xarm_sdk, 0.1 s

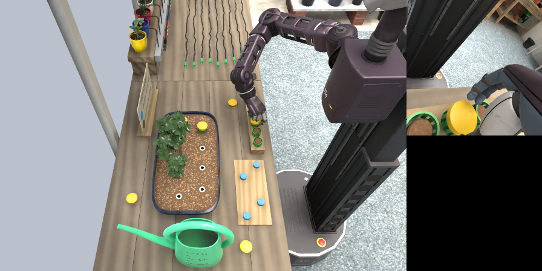R 311 -134 81, 0 0 -100, -70 71 0, 48, tips 12 6 105, 20 65 105, 6 69 107, -8 34 55, -18 33 50. Base. Camera 533 683 1060, 0 -60 -80, -100 1 -1
arm.set_servo_cartesian([310.7, -134.1, 80.7, -180.0, 0.1, -135.6])
arm.set_gripper_position(511)
arm.move_thumb(12.2, 6.0, 105.1)
arm.move_index(20.0, 64.9, 105.4)
arm.move_middle(5.9, 69.2, 106.7)
arm.move_ring(-8.5, 33.9, 55.4)
arm.move_little(-18.3, 33.0, 49.9)
base.move(0.0, 0.0, 0.0)

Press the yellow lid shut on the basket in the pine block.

arm.set_servo_cartesian([310.3, -133.2, 86.3, -180.1, 0.1, -135.6])
arm.set_gripper_position(597)
arm.move_thumb(12.2, 7.0, 105.1)
arm.move_index(19.8, 70.3, 105.1)
arm.move_middle(4.9, 73.2, 105.7)
arm.move_ring(-8.5, 34.1, 55.9)
arm.move_little(-18.1, 33.0, 50.0)
base.move(0.0, 0.1, 0.0)
